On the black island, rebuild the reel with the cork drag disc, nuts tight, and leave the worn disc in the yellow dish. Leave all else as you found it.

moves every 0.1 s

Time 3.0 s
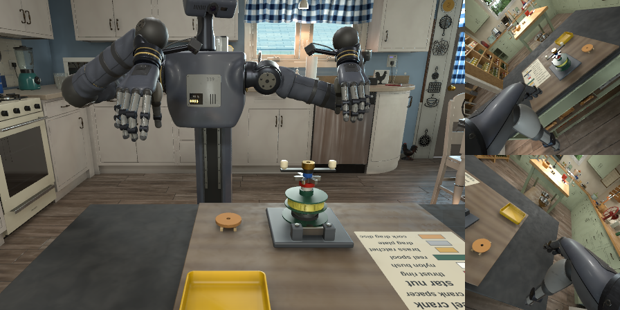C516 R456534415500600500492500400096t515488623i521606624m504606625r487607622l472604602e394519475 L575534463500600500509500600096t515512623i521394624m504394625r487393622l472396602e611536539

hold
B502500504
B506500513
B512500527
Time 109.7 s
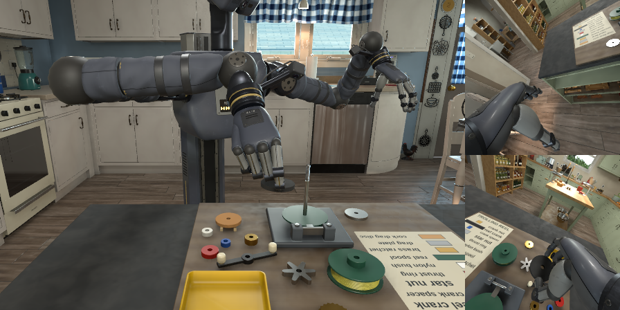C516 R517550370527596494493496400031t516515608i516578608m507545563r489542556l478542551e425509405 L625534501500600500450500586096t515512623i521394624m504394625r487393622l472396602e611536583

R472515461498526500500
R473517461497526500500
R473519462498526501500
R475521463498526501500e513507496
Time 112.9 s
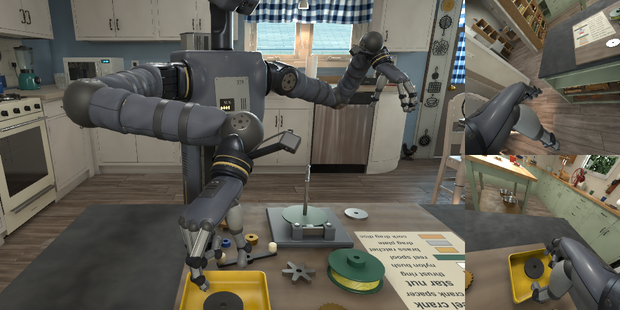C516 R497571347517596476439491421041t515508617i515586618m507543574r490540566l478540558e431519404 L625534500500600500450500586096t515512623i521394624m504394625r487393622l472396602e611536583

R499485548502463500500i500500501e447489514
R500490553503463500500l501500501e450493517
R501494554503463500500l501499501e454494519
R501497553503462500500
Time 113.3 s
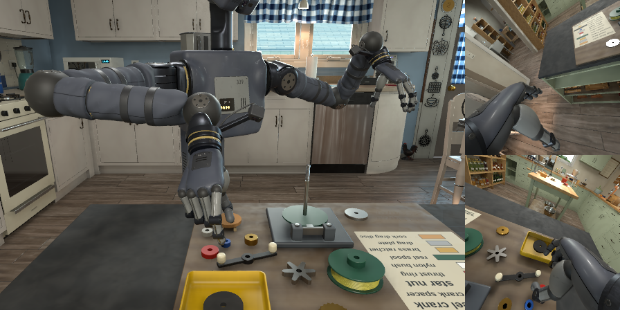C516 R497567370526596491491494401042t515508618i515586619m507543574r490540566l479539560e409515411 L625534501500600500450500586096t515512623i521394624m504394625r487393622l472396602e611536583

R501500554504462500500
R501503554504463499500
R502507553503463499500
R502511549503462500500
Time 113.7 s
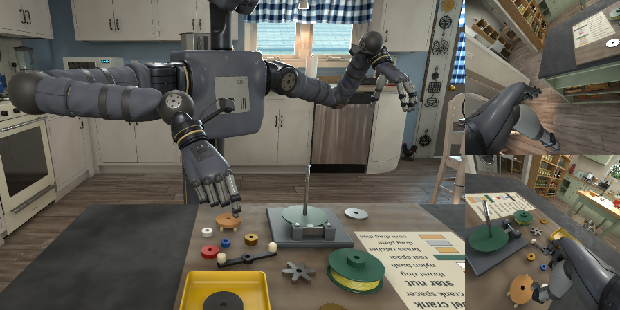C516 R498569394525596510545497411042t515508618i515586619m507543574r490540566l479539560e395516420 L625534501500600500450500586096t515512623i521394624m504394625r487393622l472396602e611536583

R502514534504462500500
R502513517503465499500
R501509506502479499500
R500505502501493500500
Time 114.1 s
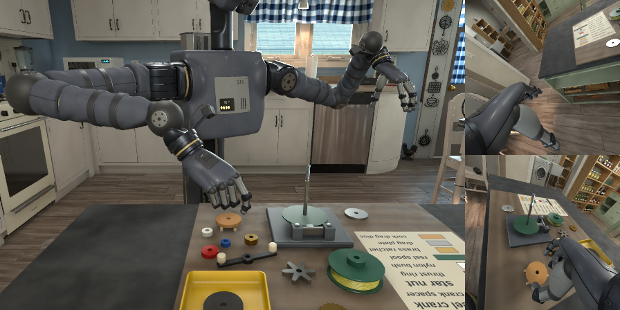C516 R498573402519596522577500436042t515508618i515586619m507543574r490540566l479539560e392516423 L625534500500600500450500586096t515512623i521394624m504394625r487393622l472396602e611536583

R500502502
hold
hold
hold
R500509500e500499499
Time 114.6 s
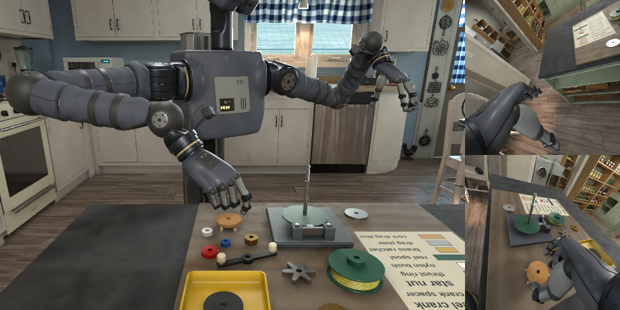C516 R498573402518596522577500436042t515508618i515586619m507543574r490540566l479539560e392516423 L625534500500600500450500586096t515512623i521394624m504394625r487393622l472396602e611536583

R500518500e502501498
R500520500
R500518500t500502497i501496494
R500511500t500505492i501495492
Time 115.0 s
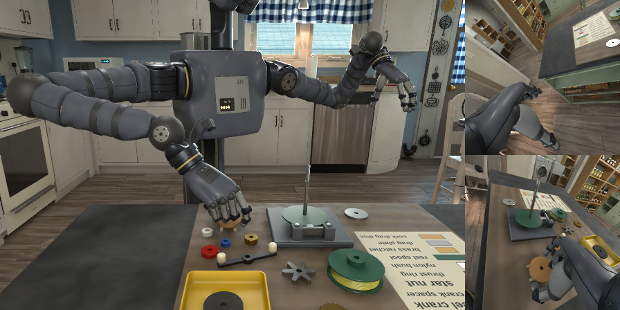C516 R498581402518596522577500436040t515509617i515584618m507543574r490540566l479539560e393518422 L625534500500600500450500586096t515512623i521394624m504394625r487393622l472396602e611536583

R500505500i500496492
Rt500504493i500496494
R500501500t501504495i501495496
Rt500502502i500497501l500500499
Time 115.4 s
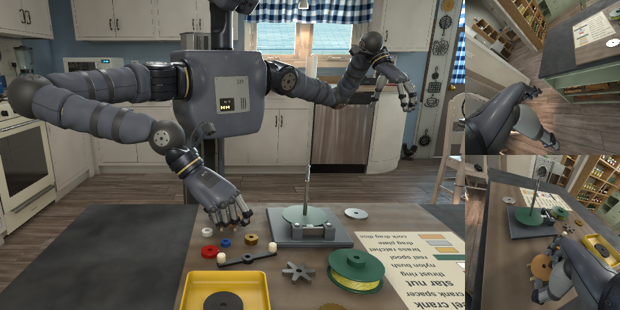C516 R498583402519596522577500436032t516514608i516580608m507543574r490540566l479539560e393518422 L625534501500600500450500586096t515512623i521394624m504394625r487393622l472396602e611536583

Rt500505502i501494501m500500498r500501498l500500498
Rt500509502i501489500m500500497r500500497l501500497
Rt500511499i501490498m500500497r500500497
R500498500t501511498i501490497m500500497r500500497l501501497
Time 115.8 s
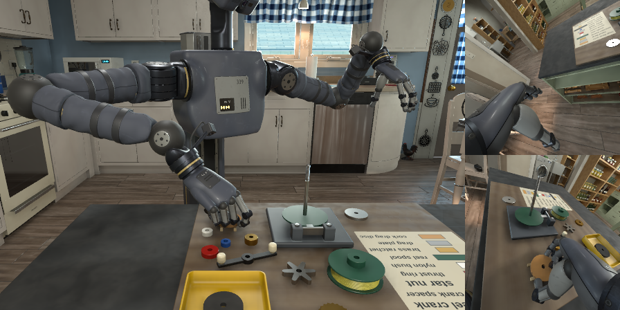C516 R498583402518596522577500436032t515514611i515578610m507543571r490540563l479539557e393518421 L625534501500600500450500586096t515512623i521394624m504394625r487393622l472396602e611536583

R500492500m500500497r500500497
R501483500500501500500m500500497r500500497l500500498
R507469500500502500500m500500497r500500497l500500498
R514459499500503500500
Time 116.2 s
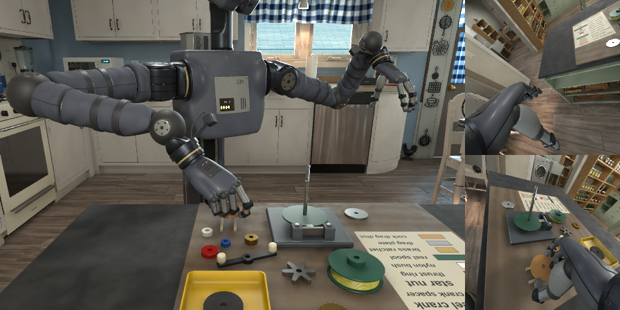C516 R499575402519596522576500435031t515515610i515578610m507543567r490540560l479539554e393516422 L625534501500600500450500586096t515512623i521394624m504394625r487393622l472396602e611536583

R523457499500504500500m500500497r500501497l500501498
R529459498500504500500e525485483
R535463497500504500500
R538467497500504500500m500501498r500501499l500501499
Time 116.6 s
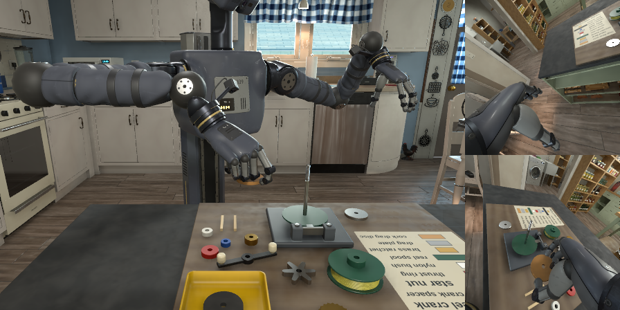C516 R512557401520596521572500430031t515515610i515578610m507543564r490541557l478540552e403511414 L625534501500600500450500586096t515512623i521394624m504394625r487393622l472396602e611536583

R541471497500503500500
R543475497500503500500
R544482498500504499500i501491498m500501499r499501499l500501499
R540490498500504499500e540491489
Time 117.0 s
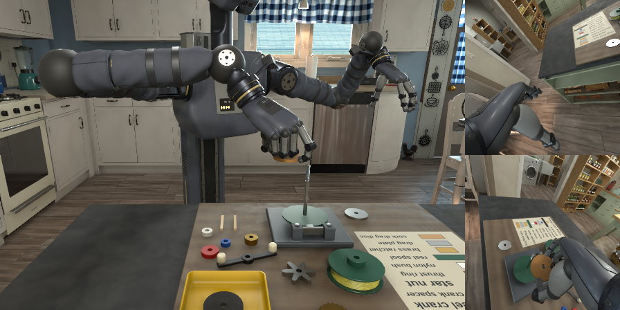C516 R530546400521596520568500427032t515515610i515578610m507545563r490542557l478542551e422506406 L625534501500600500450500586096t515512623i521394624m504394625r487393622l472396602e611536583

R526499498500504500500e527492494
R512505499500504500500e513499497
R504506499e505501499
R501504500e502503499
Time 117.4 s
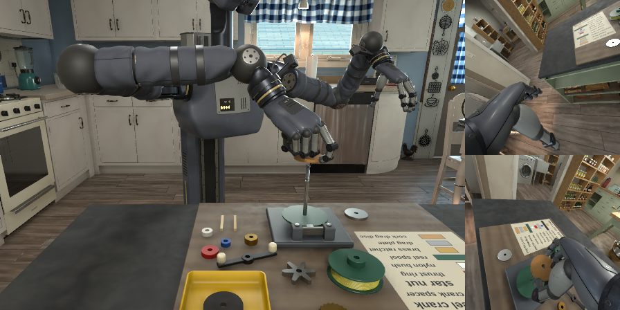C516 R538547399522596519564501423032t515515610i515578610m507545562r490542556l478542551e430504405 L625534501500600500450500586096t515512623i521394624m504394625r487393622l472396602e611536583

Re500501500
R500501500
hold
R500499500
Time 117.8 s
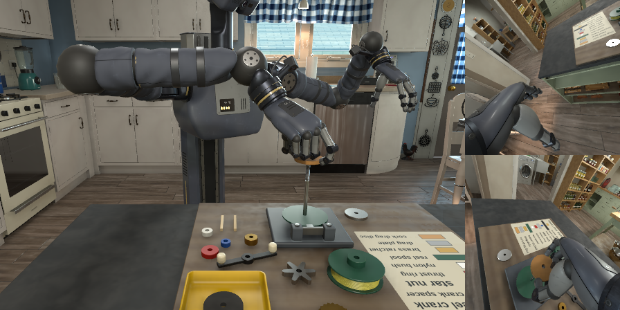C516 R538548399522596519564500423032t515515610i515578610m507545562r489542556l478542551e430504405 L625534501500600500450500586096t515512623i521394624m504394625r487393622l472396602e611536583

hold
R500502501
R500505502
R500509501
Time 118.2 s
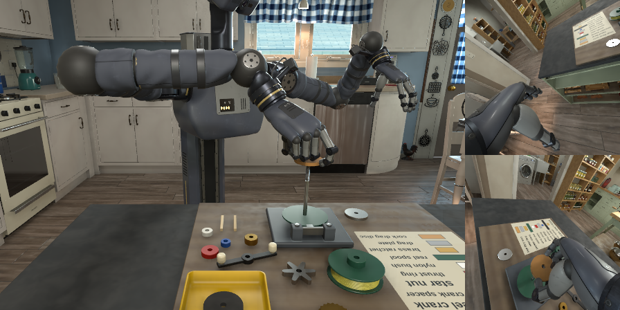C516 R538549400522596519564500423032t515515610i515578610m507545562r489542556l478542551e430505404 L625534501500600500450500586096t515512623i521394624m504394625r487393622l472396602e611536583

R500512500
R500519500
R500529500
R499539500
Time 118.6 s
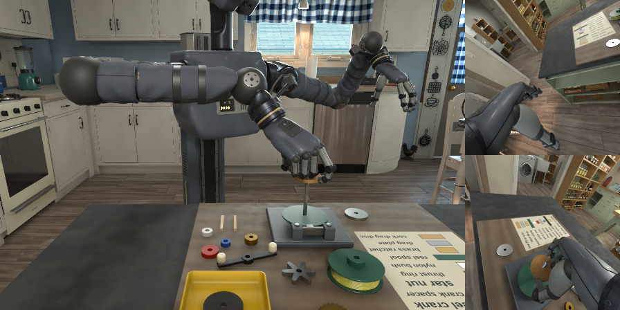C516 R538560400522596519564500423032t515515610i515578610m507545562r489542556l478542551e431509404 L625534501500600500450500586096t515512623i521394624m504394625r487393622l472396602e611536583

R499544500
R500540500e502516499
R500532500
R500518500
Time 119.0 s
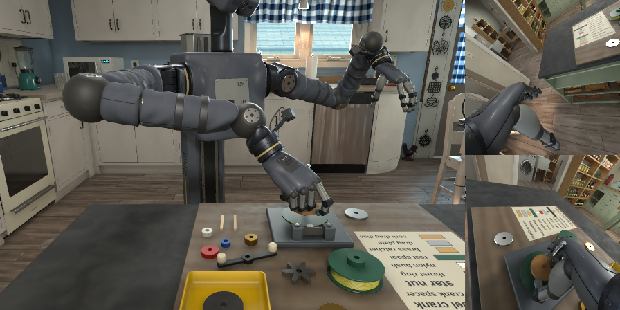C516 R538576400522596519564501423032t515515610i515579610m507545562r489542556l478542551e431517404 L625534500500600500450500586096t515512623i521394624m504394625r487393622l472396602e611537583

R500508500t500508499i501493499r500501500
R500501500t500503500i500497500
R500497501t500499501i500501501r500499500
R500493501t500498504i500502504r500499500
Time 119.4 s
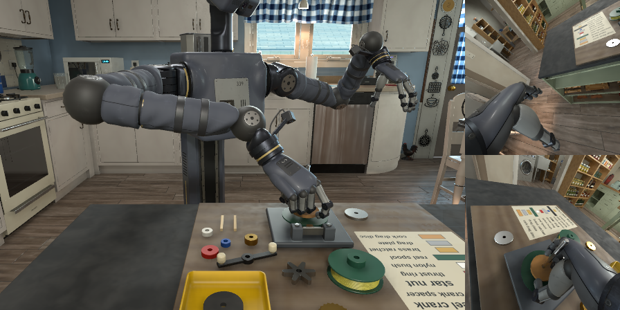C516 R538576400522596519564500423034t515513611i515580611m507545562r490542556l478542551e431518404 L625534500500600500450500586096t515512623i521394624m504394625r487393622l472396602e611537583

R499493500t499497506i500503506
R500495500
Rt500498502i500502503m500499503r500499502l500499501
Rm500499506r500499506l501497503
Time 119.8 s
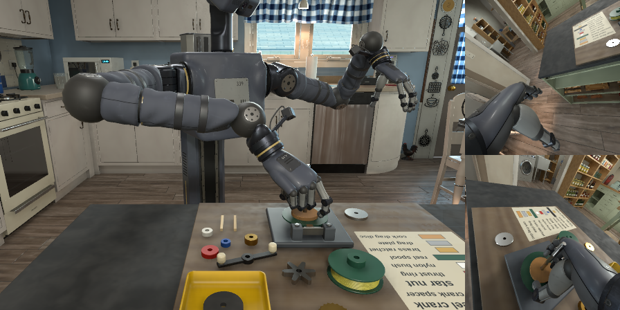C516 R538574400522596519564500423038t514511616i515583617m507545563r490541556l478542551e431517404 L625534501500600500450500586096t515512623i521394624m504394625r487393622l472396602e611537583

Rt501498500l500499504
R499497500i500501500m500500506l500500504
R499485500t500499500m500500506r500500502l501499504
R500471500r500500502l501499504
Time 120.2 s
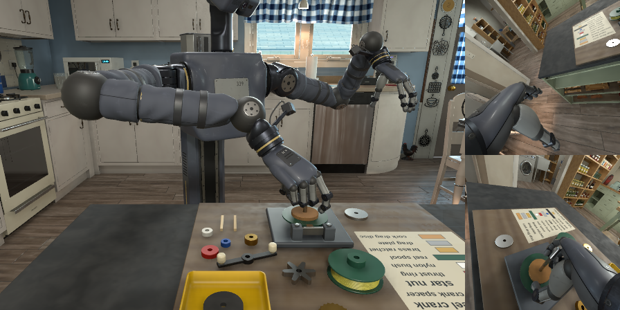C516 R538570400523596519564500423040t515509616i515584617m507544572r490541562l478540557e431516404 L625534500500600500450500586096t515512623i521394624m504394625r487393622l472396602e611537583

R500459500m500500503r500500502l501499503
R500453500r500500502e499475502
R501458500r500500502l500500501
R504469502
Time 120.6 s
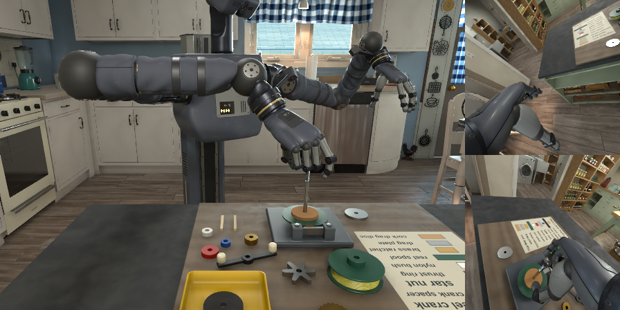C516 R539551400522596519564500423040t515509616i515585617m507544574r490541565l478539559e430507405 L625534501500600500450500586096t515512623i521394624m504394625r487393622l472396602e612537583

R514485505
R526500509
R536513513
R542521515
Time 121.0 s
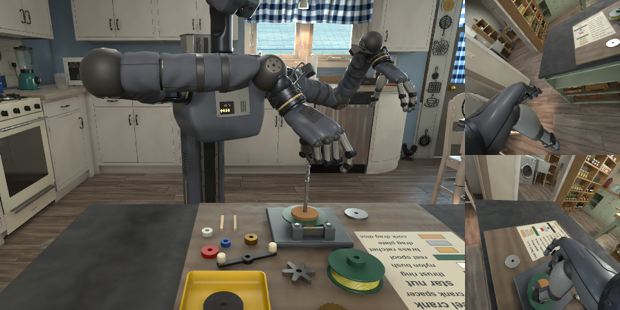C516 R551553404522596519564501423040t515509616i515585617m507544574r490541565l478539559e441506403 L625534501500600500450500586096t515512623i521394624m504394625r487393622l472396602e612537583

R542529516e545510499
R539533515
R533537512499501499500
R526540510
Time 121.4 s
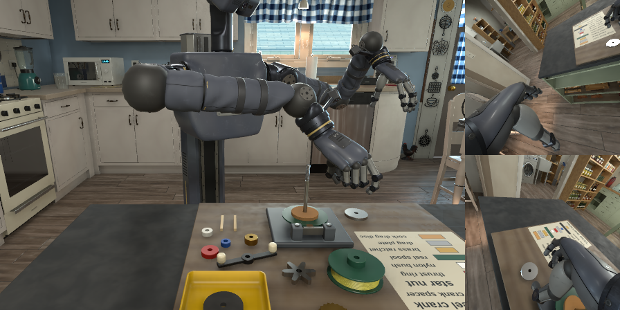C516 R567568410522596519564500423040t515509616i515585617m507544574r490541565l478539559e460512404 L625534501500600500450500586096t515512623i521394624m504394625r487393622l472396602e611537583

R516532506
R506521502
R501511501
R500505500e500499500
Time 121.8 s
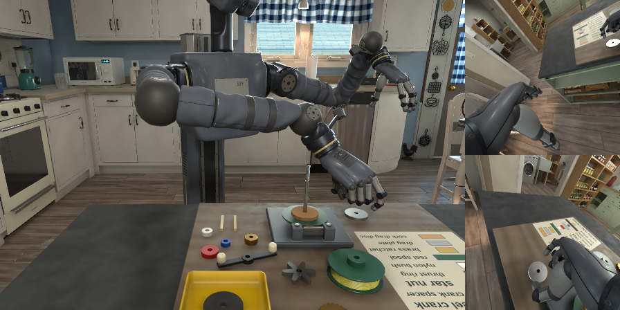C516 R570576412523596519564500423040t515509616i515585617m507544574r490541565l478539559e465519405 L625534501500600500450500586096t515512623i521394624m504394625r487393622l472396602e611537583

R500502500
hold
hold
hold
R499510500
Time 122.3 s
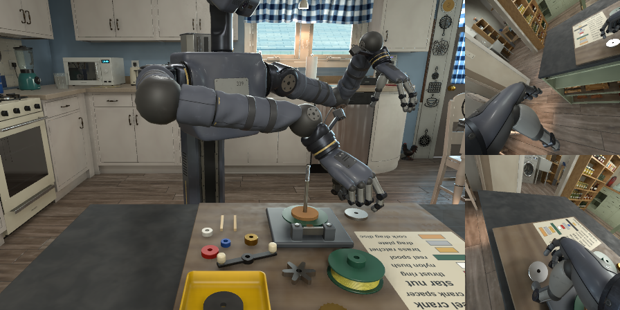C516 R570576412523596518564500423040t515509616i515585617m507544574r490541565l478539559e465518405 L625534501500600500450500586096t515512623i521394624m504394625r487393622l472396602e611537583

R500519500t500502496i500496493
R501517500t500505493i500495493
R500510500t500504493i500496493
R500506500t501504494i501496496
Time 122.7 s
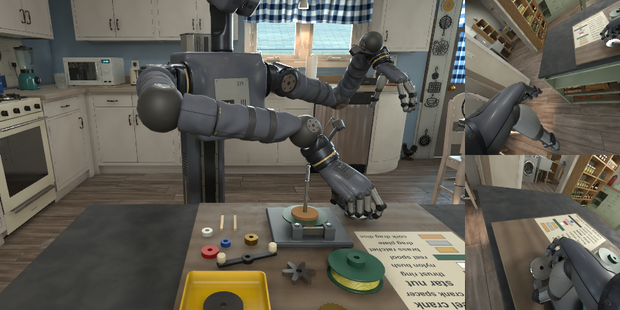C516 R570583412523596519564500423033t515513610i515580610m507544574r490541565l478539559e465522405 L625534500500600500450500586096t515512623i521394624m504394625r487393622l472396602e611537583

R500503500t501504496i501496497
Rt501505498i501496499
R500499500t501505499i501495500
Ri500498500
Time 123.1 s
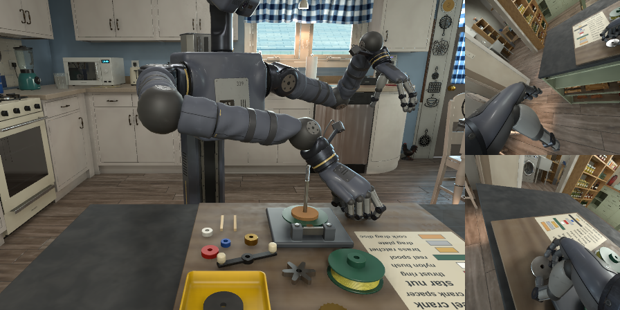C516 R570584411523596518564500423027t516517607i516576608m507544574r490541565l478539559e465523405 L625534501500600500450500586096t515512623i521394624m504394625r487393622l472396602e611537583

Rt500503499i500496498
Rt500507498i501493497m500500497r500500497l501500497
Rt500510498i502489496
R499498500m500500497r500500497
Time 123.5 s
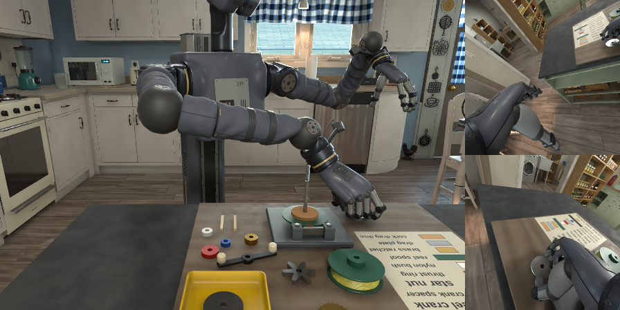C516 R570584411523596518564500423027t517518607i516576608m507544572r490541563l479539557e465523405 L625534501500600500450500586096t515512623i521394624m504394625r487393622l472396602e611537583

R499492500m500500497r500500497l501501498
R499483500m500500497l501501498
R498469499500501500500m500500497r500500497l500500498e496481498
R494457498500502500500m500500497r500501497l500500498e493473498 Le500499500
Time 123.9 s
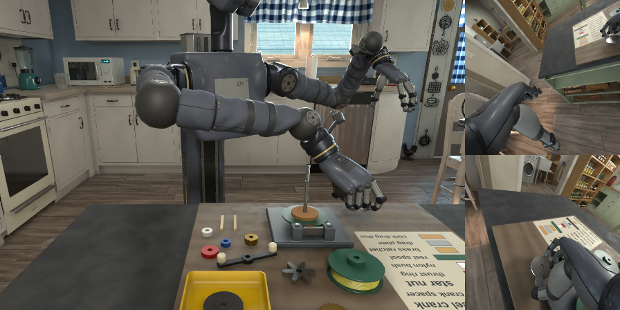C516 R570576411523596518563500423027t517518607i516576608m507544568r490541560l479540555e464518405 L625534500500600500450500586096t515512623i521394624m504394625r487393622l472396602e611537583

R486454495500503500500e485473497
R479456492500503501500m500500497r500501497l500501498e478475497
R472460489501503501500e471479497
R468463488501503500500e466482498
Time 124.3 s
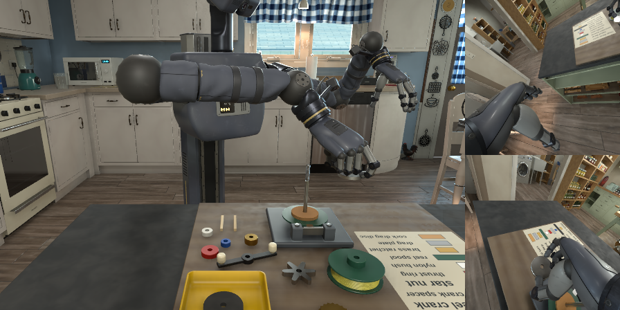C516 R561557408523596517560500420027t517518607i516576608m507544565r490542557l478541552e455508403 L625534501500600500450500586096t515512623i521394624m504394625r487393622l472396602e611536583

R464468486500503500500t499510497m500501498r500501499l500501499e464483500
R461474485500502500500
R462482486500503500500
R465490487500503500500
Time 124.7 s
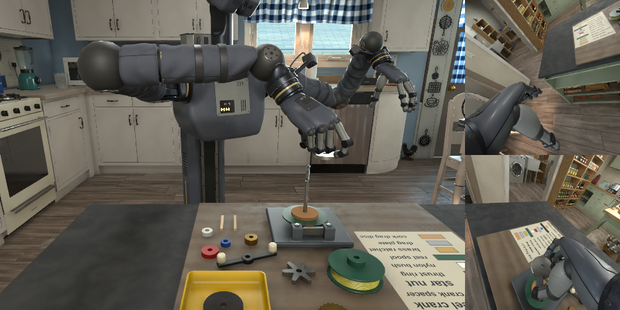C516 R545545402525595516556499417028t516518607i516576608m507545563r490542556l478542551e438503404 L625534501500600500450500586096t515512623i521394624m504394625r487393622l472396602e611536583

R477500491500503501500
R489506496500503501500
R497507499
R499504499
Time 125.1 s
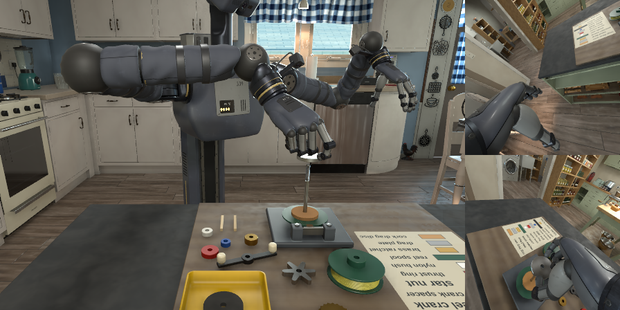C516 R538546399525596515553500415028t516518607i516576608m507545563r490542556l478542551e432504404 L625534501500600500450500586096t515512623i521394624m504394625r487393622l472396602e611536583

hold
R499500500
hold
hold
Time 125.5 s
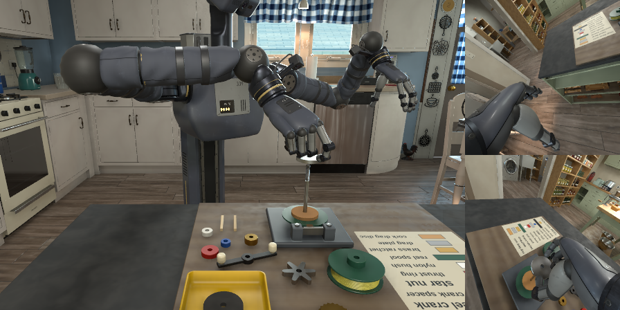C516 R538547399525596515553500415028t516518607i516576608m507545563r490542556l478542551e432504404 L625534501500600500450500586096t515512623i521394624m504394625r487393622l472396602e611536583

R500503500
R500506501
R499508501
R499511500
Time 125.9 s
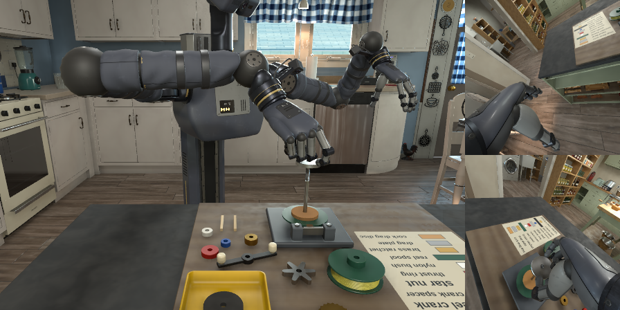C516 R538550400525596515553500415028t516518607i516576608m507545563r490542556l478542551e432505404 L625534501500600500450500586096t515512623i521394624m504394625r487393622l472396602e611536583

R500519500e499507499
R500527500e500509499
R500536500e502514499
R500541500
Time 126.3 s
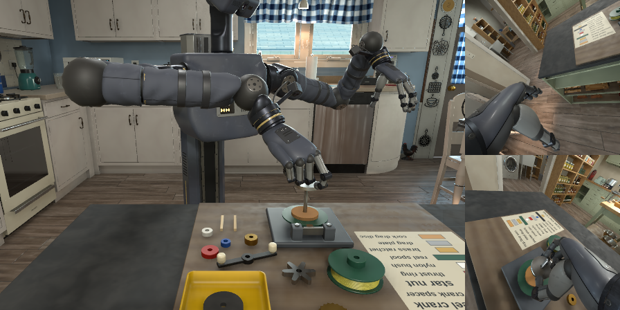C516 R538563399525596515553500415028t516518607i516576608m507545563r490542556l478542551e432510404 L625534501500600500450500586096t515512623i521394624m504394625r487393622l472396602e612537583

R500537500
R500529500
R500518500
R500508500t499508498i501492498
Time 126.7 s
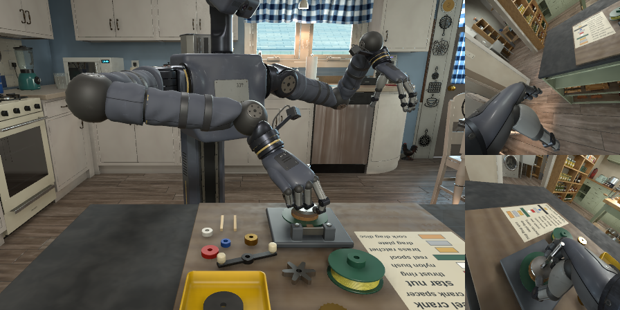C516 R538574399525596515553500415028t516518607i516576608m507545563r490542556l478542551e433517403 L625534500500600500450500586096t515512623i521394624m504394625r487393622l472396602e612537583

R499501500t500503499i501497499
R499497500t500499500i500501500
R500493500t500498501i500502500
R500492500t500496502i499504502
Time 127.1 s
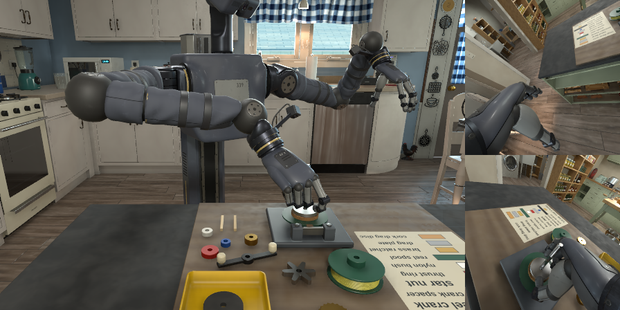C516 R538572399525596515553500415030t516517608i516577608m507545563r490542556l478542551e433516404 L625534501500600500450500586096t515512623i521394624m504394625r487393622l472396602e612537583

Rt499494505i499506506m500499504r500500503l500499501
Ri499505506m500499506r500499504l501497503
Rt499497504m500500506r500497504l501498505
Rm500500506r500499505l500499503
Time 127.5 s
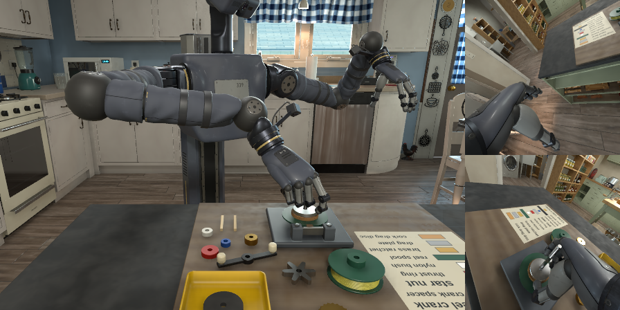C516 R538572399525596515553500415038t515511613i515583614m507544569r490540561l479539555e433516404 L625534501500600500450500586096t515512623i521394624m504394625r487393622l472396602e612537583

R500497500m499500505r500499505l500500502
R500485500m499499504l500500502
R500470500t501503495i501496494m500500503r500500503l501500504
R500458501t500503499i500497500m500500501
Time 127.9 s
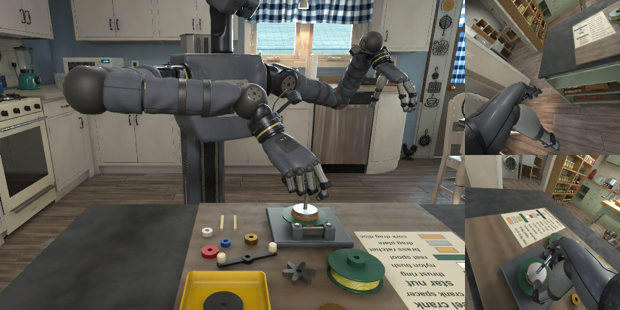C516 R538563399525596515553500415034t515513611i516580611m506544574r490540566l479539559e432513404 L625534500500600500450500586096t515512623i521394624m504394625r487393622l472396602e612537583

R500452500t500506499i500494500m500500498r500500499l501500500e499476502
R499458495500503500500t500501500i500499500m500499500r499500500l500500501e499478502
R499469487500506500500t500503499i500496497m500500499r500500499l500500499e502484502
R498482472501508500500t500506498i501493496m500500497r500500497l500500498e502492501
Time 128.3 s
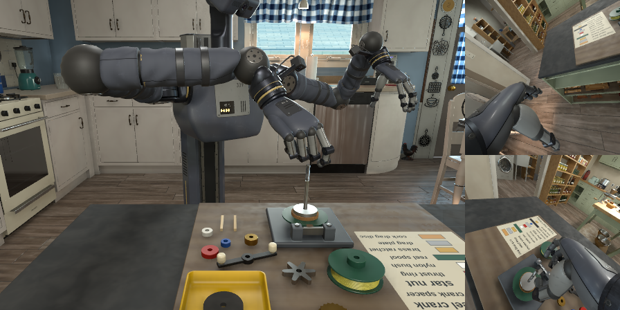C516 R538547395526596514547500412029t515516611i516576611m506543573r490540565l479539559e432504405 L625534501500600500450500586096t515512623i521394624m504394625r487393622l472396602e612537583

R498491457501509500500t500509499i501491497m500500497e502498500
R497501449500510500500t500497500i500504500m500500502r500500502l500500501e504502499
R496508448500510500500t500495497i499507498r500500502e507506498
R497513448499509500500r500500502e507508498
